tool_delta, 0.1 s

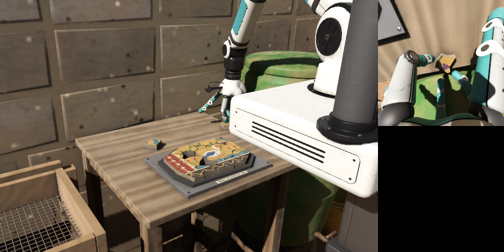R 162 435 1184, 0 100 -1, 54 1 84, 53, tips 0 -35 147, 110 -36 131, 20 28 147, -20 28 147, -113 -37 129. Base. Camera 488, 0 37 93, 100 -1 0

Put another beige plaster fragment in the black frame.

R503505503499500500501t500500500i503499497m501500500r500501500l499500499
